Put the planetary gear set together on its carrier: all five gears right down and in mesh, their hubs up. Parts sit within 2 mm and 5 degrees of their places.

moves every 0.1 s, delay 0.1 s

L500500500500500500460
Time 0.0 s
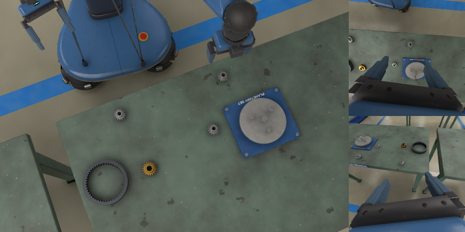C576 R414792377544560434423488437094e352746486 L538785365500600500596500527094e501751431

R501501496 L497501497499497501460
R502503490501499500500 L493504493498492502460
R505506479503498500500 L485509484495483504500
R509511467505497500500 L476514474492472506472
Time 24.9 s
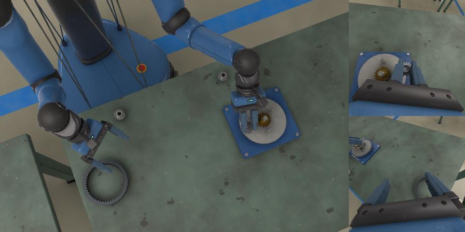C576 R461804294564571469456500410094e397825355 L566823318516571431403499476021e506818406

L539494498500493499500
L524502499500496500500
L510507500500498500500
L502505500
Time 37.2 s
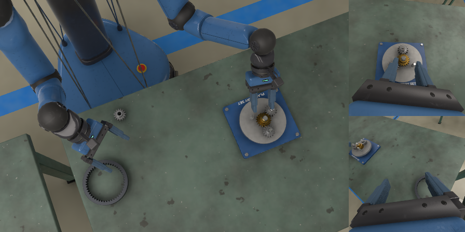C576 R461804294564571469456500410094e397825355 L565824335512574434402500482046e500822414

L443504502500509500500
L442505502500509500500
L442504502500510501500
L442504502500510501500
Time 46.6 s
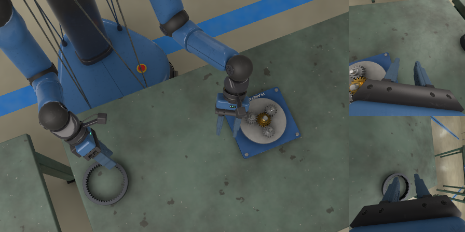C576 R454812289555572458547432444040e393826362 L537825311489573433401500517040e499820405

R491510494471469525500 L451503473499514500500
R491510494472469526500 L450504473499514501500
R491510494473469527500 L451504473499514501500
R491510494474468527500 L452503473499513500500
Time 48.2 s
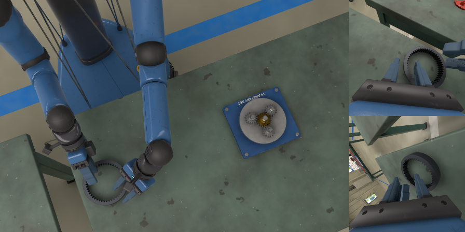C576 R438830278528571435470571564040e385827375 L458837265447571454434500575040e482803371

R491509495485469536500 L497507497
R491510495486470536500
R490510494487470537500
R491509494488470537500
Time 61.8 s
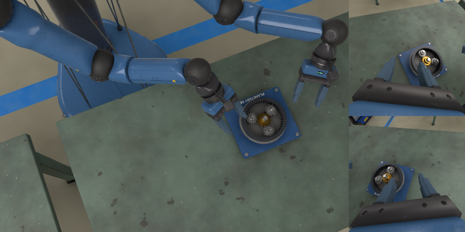C576 R548814319554569453434500425060e444805362 L602814337485572432402498520060e540795406

done
